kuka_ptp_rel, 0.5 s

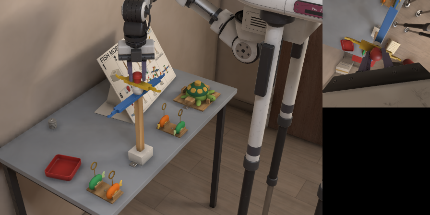R joints 3 116 -77 110 -61 93 162, 461 365 343, 0 0 -100, -78 -62 0, 30. Torso joints 668. Base. Camera -285 1292 1040, 47 -67 -57, -82 -57 0

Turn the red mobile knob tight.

PTP_REL {A1 0.00, A2 0.33, A3 -0.02, A4 0.25, A5 -0.03, A6 0.04, A7 0.42}
GRIP(45.1)
